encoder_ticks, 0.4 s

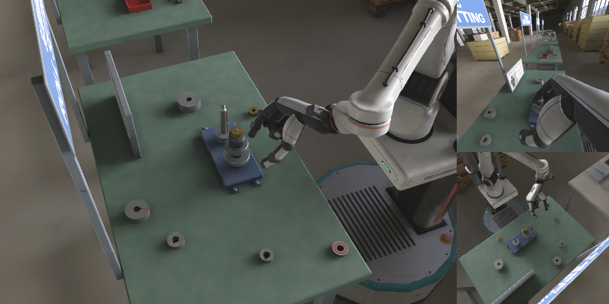R joints -34 4 108 -81 88 134, 615 111 254, 64 -4 -77, -6 -100 0, 51, tips 21 16 177, 22 116 178, 9 62 105, -14 57 94, -30 55 85. Torso joints 437. Base. Camera 933 808 1111, -21 -62 -76, -94 34 -2
1666,2092,3276,1126,3053,3568,51,21,16,177,22,116,178,9,62,105,-14,57,94,-30,55,85,437,0,0,2048

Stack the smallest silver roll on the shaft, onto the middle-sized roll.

1584,2301,3119,1121,3233,3666,52,21,16,177,22,116,178,9,62,106,-14,57,94,-30,55,84,437,0,0,2048
